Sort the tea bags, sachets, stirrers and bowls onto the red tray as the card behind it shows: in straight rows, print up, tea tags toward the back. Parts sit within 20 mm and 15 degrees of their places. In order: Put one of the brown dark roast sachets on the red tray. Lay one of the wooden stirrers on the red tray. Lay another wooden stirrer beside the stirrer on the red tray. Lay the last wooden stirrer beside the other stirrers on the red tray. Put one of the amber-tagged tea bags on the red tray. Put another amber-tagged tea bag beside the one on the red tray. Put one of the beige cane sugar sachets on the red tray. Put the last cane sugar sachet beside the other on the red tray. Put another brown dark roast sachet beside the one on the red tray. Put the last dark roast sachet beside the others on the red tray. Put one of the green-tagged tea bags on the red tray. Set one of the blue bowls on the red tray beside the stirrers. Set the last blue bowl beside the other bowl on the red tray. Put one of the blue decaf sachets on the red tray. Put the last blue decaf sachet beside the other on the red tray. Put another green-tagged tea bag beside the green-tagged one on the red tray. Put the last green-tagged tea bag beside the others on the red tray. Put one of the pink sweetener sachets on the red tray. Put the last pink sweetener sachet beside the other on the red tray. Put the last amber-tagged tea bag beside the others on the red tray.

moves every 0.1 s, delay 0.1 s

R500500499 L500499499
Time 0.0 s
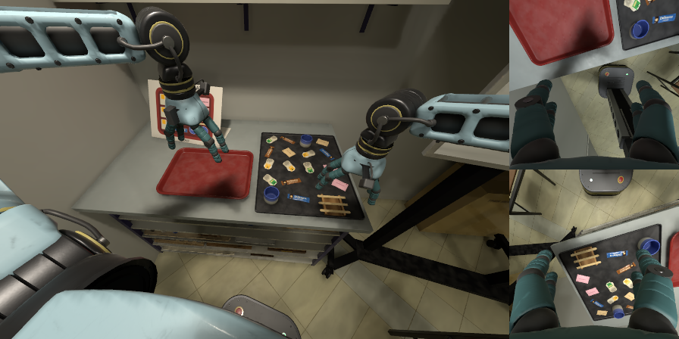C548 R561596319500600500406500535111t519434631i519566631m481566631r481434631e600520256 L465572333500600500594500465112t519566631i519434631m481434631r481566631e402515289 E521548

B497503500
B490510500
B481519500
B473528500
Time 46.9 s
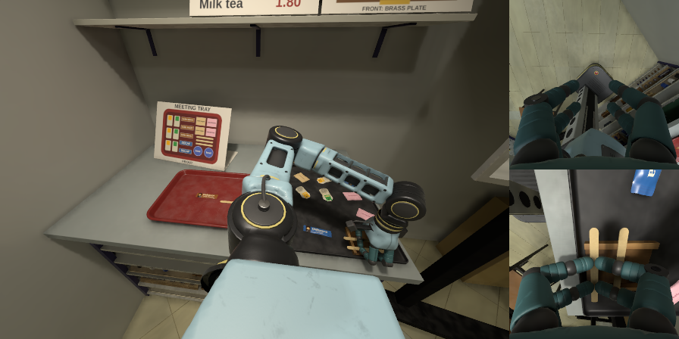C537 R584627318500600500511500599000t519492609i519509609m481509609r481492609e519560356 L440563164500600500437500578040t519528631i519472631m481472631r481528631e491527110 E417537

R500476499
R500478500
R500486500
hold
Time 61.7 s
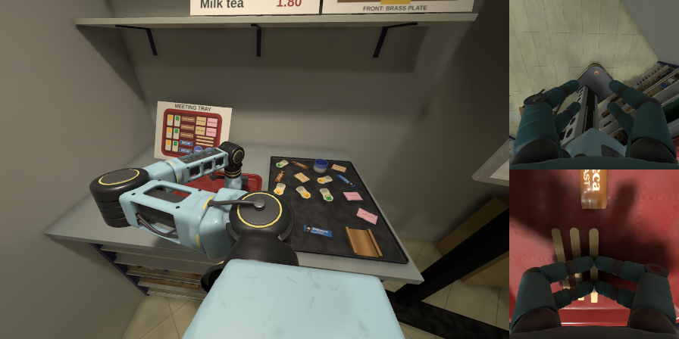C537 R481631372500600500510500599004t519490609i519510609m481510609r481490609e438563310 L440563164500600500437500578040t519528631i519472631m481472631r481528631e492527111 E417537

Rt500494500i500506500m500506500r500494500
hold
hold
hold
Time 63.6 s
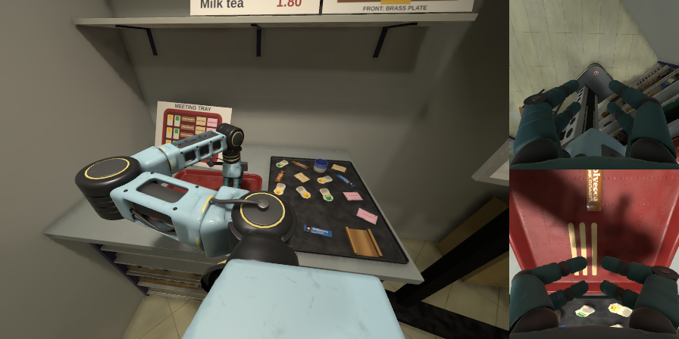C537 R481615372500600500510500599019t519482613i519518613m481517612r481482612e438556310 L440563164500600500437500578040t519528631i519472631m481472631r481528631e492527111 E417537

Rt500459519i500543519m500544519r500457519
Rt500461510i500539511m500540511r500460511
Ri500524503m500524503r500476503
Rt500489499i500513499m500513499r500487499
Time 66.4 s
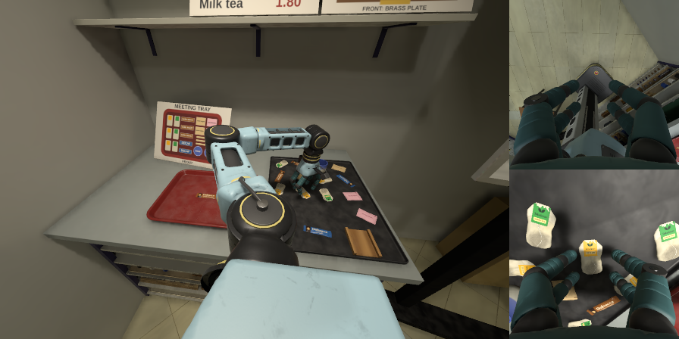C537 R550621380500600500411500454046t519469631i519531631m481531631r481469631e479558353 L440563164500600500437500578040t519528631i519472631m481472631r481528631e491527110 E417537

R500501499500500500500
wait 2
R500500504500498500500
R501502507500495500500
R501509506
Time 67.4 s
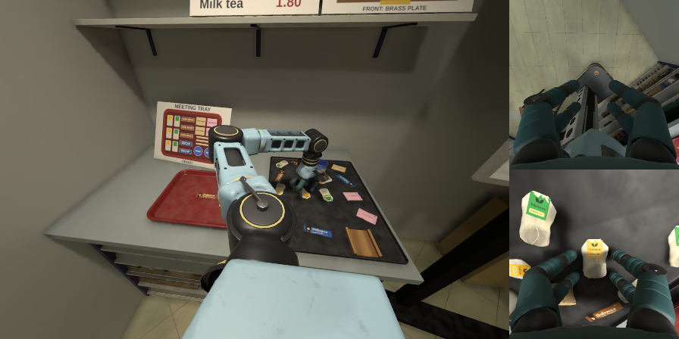C537 R551626382500600500413500450046t519469631i519531631m481531631r481469631e481558354 L440563164500600500437500578040t519528631i519472631m481472631r481528631e491527110 E417537

hold
R500500499
Rt500505500i500495500m500495500r500505500
hold
Rt500505500
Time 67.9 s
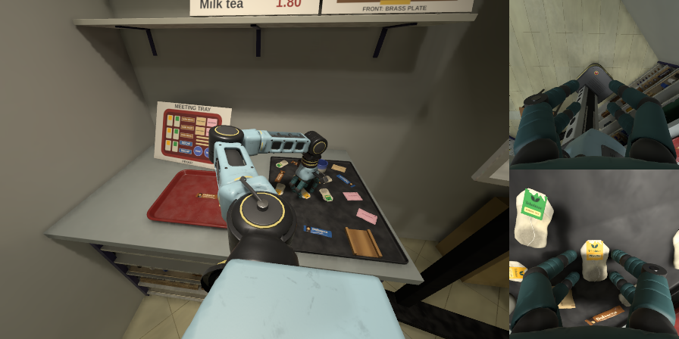C537 R551626382500600500413500450042t519471631i519529631m481530631r481471631e481559354 L440563164500600500437500578040t519528631i519472631m481472631r481528631e491527110 E417537

Rt500505500i500495500m500495500r500505500
Rt500505500i500495500m500495500r500505500
Rt500505500i500495500m500495500r500505500
Rt500501500i500499500m500498500r500501500
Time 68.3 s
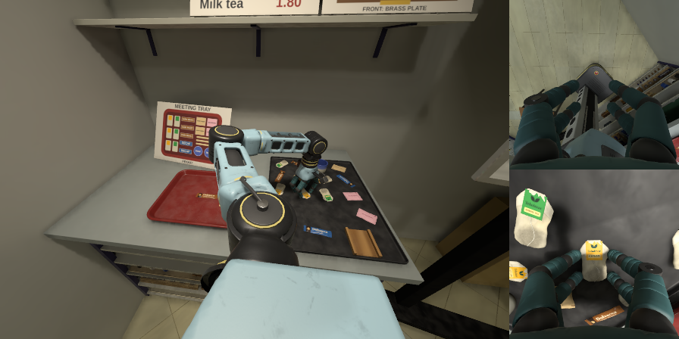C537 R551626382500600500413500450031t519477631i519524631m481526631r481475631e481559354 L440563164500600500437500578040t519528631i519472631m481472631r481528631e491527110 E417537

Ri500499499r500502499
Rm500498499
R500497500
R500493500i500499500
R500487499
R501481499
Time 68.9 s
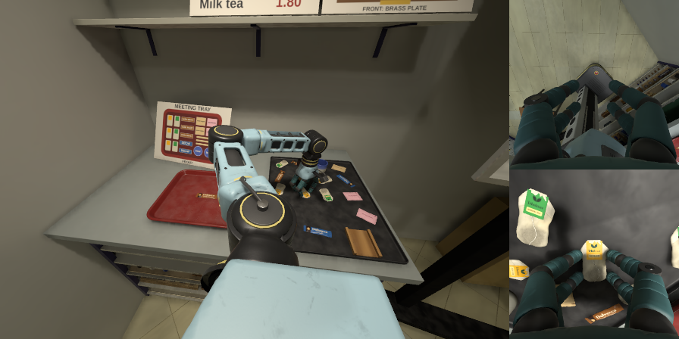C537 R550624382500600500413500450031t519477631i519524631m481526631r481476631e480558354 L440563164500600500437500578040t519528631i519472631m481472631r481528631e491527110 E417537

R501476499
R501475499
R500482499
Rr500501500
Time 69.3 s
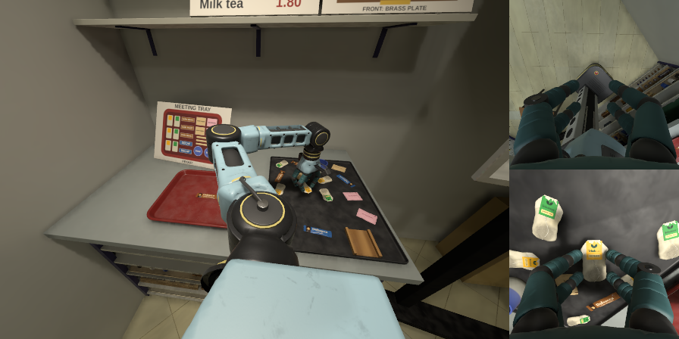C537 R551617382500600500413500450030t519477631i519523631m481526631r481476631e480558353 L440563164500600500437500578040t519528631i519472631m481472631r481528631e491527110 E417537

hold
hold
hold
hold
hold
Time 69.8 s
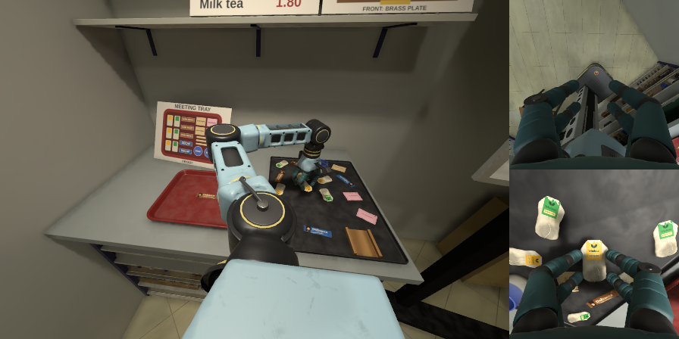C537 R550616382500600500413500450030t519477631i519523631m481525631r481476631e480557353 L440563164500600500437500578040t519528631i519472631m481472631r481528631e491527110 E417537

R499499499
R489499499
R476499499500498500500
R457499499500489500500
R441499498500478500500e452501475
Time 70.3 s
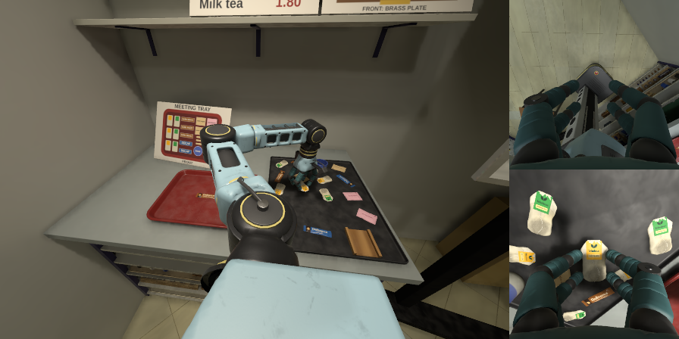C537 R543616381500600500415500447030t519477631i519523631m481525631r481476631e473557351 L440563164500600499437500578040t519528631i519472631m481472631r481528631e491527110 E417537

R431499498500468500500e446502467
R427499498500462500500
R426499498499458501500
R426499497499455501500
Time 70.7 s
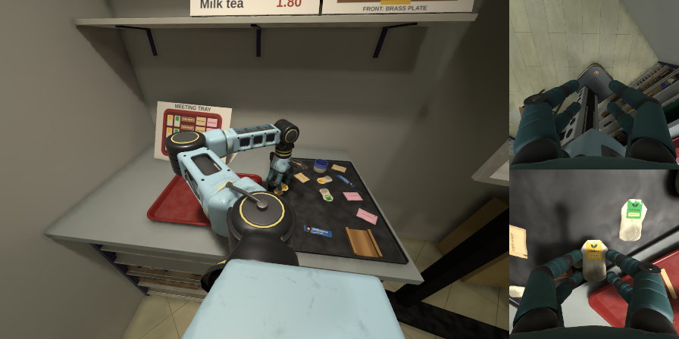C537 R519616381501600501444501417030t519477631i519523631m481525631r481476631e456557338 L440563164500600499437500578040t519528631i519472631m481472631r481528631e491527110 E417537

R428498497499454501500
R429498498500453501500
R431499498500453501500
R432499498500453501500
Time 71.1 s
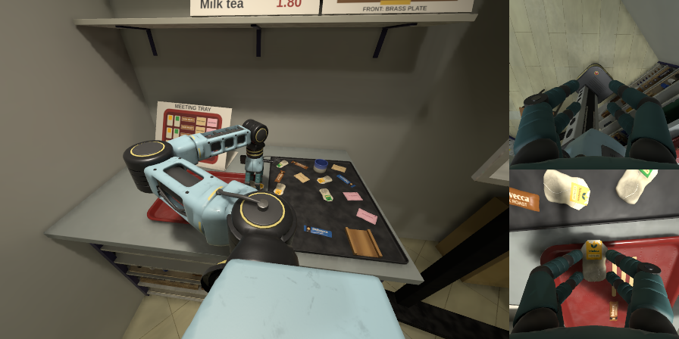C537 R491615380500600500503500400030t519477631i519523631m481525631r481476631e444556323 L440563164500600499437500578040t519528631i519472631m481472631r481528631e491527110 E417537

R432499498500453500500e481502461
R432499498500454500500
R432499498499454501500
R431499498499454501500
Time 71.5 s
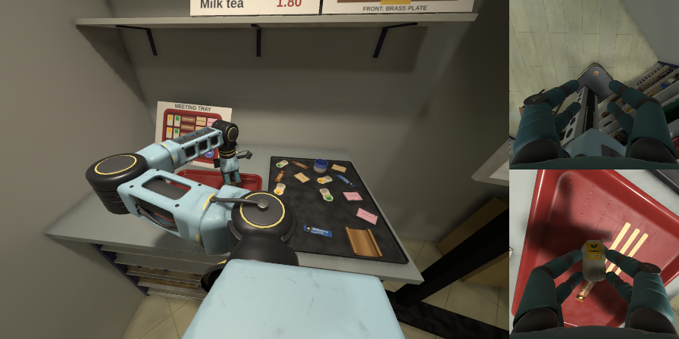C537 R471615379501600500549500413030t519477631i519523631m481525631r481476631e438556310 L440563164500600499437500578040t519528631i519472631m481472631r481528631e492527111 E417537

R429499498500454501500
R428499498500455501500
R429499498500458501500
R433499499500462501500
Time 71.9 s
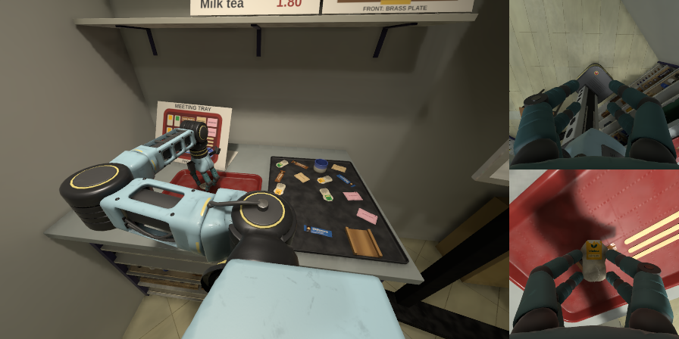C537 R443615379501600500590499456030t519477631i519523631m481525631r481476631e436556303 L440563164500600500437500578040t519528631i519472631m481472631r481528631e492527111 E417537

R440499499500467501500
R448499499500473501500
R457499499500481501500
R466499499500489501500
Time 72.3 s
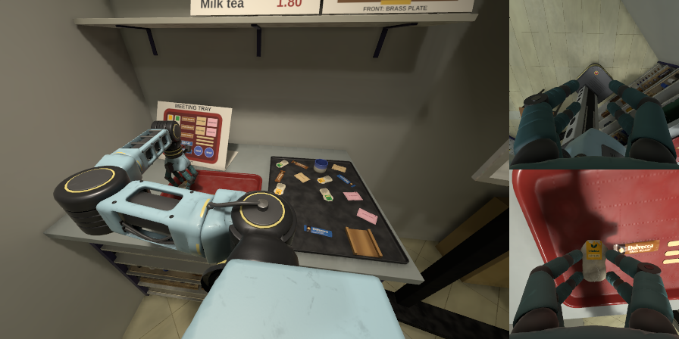C537 R427614378501600500599499484030t519477631i519523631m481525631r481476631e436556302 L440563164500600500437500578040t519528631i519472631m481472631r481528631e492527110 E417537

R475499500500495502500
R483500500
R491500500
hold
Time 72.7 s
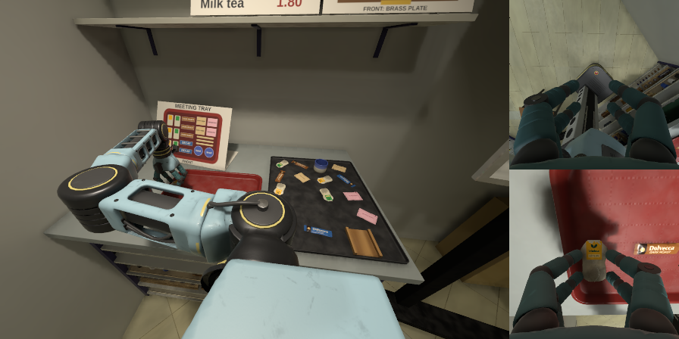C537 R419615378500600500599500488030t519477631i519523631m481525631r481476631e436556303 L440563164500600500437500578040t519528631i519472631m481472631r481528631e492527110 E417537

R499499500
R500499500500500500500
hold
hold
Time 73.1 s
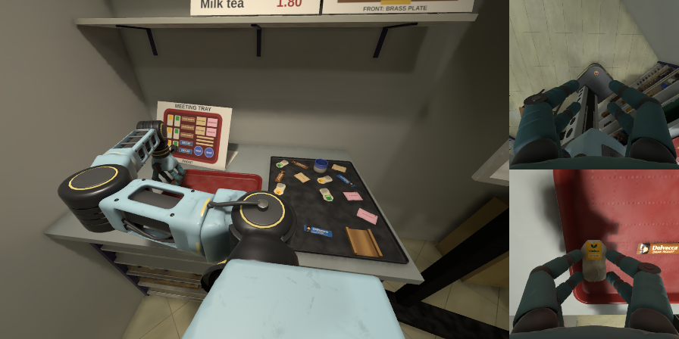C537 R419614378500600500599500488030t519477631i519523631m481525631r481476631e436556304 L440563164500600500437500578040t519528631i519472631m481472631r481528631e492527110 E417537

hold
R502509500
R503517500
R502524500
R501524500
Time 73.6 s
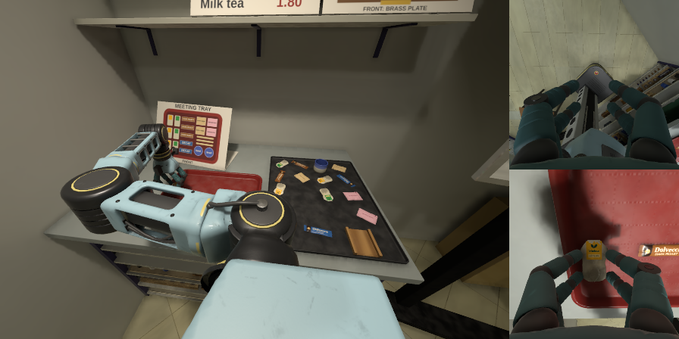C537 R419620378500600500599500488030t519477631i519523631m481525631r481476631e436559304 L440563164500600500437500578040t519528631i519472631m481472631r481528631e492527110 E417537

R501520500
R501515500
R501509500
Rm500499500
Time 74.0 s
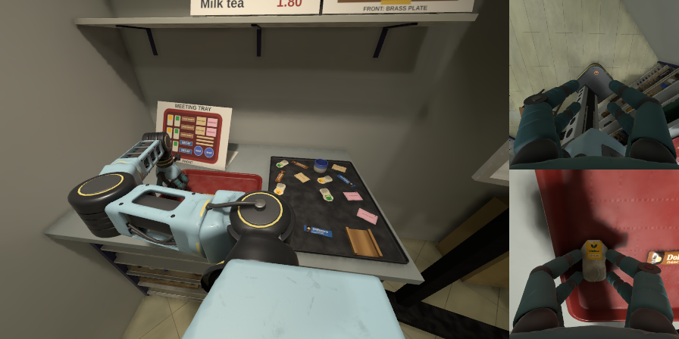C537 R419625378500600500599500488030t519477631i519523631m481525631r481476631e437562304 L440563164500600500437500578040t519528631i519472631m481472631r481528631e492527110 E417537

Rt500499500i500501500r500501500
R501500500t500497500i500503500m500501500r500498500
Rt500496500i500505500m500502500r500497500
Rt500496500m500503500r500496500
